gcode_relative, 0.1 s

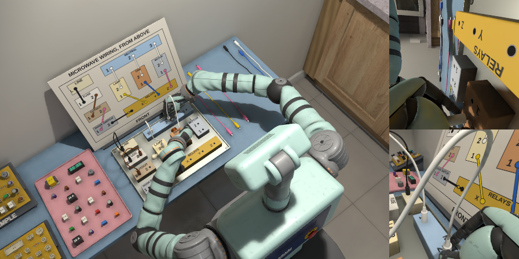R 589 12 52, -35 52 -78, 82 57 2, 0, tips 14 31 104, 13 49 105, 6 38 53. L 506 16 48, 67 0 -74, -10 99 -9, 11, tips 13 -23 104, 13 -56 106, 5 -37 62. Base. Camera -102 289 1289, 42 -23 -88, -58 -81 -6

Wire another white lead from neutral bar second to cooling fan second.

T2 G91 G1 X-0.7 Y-0.4 Z2.0 A0.0 B0.0 C0.0 S11.1
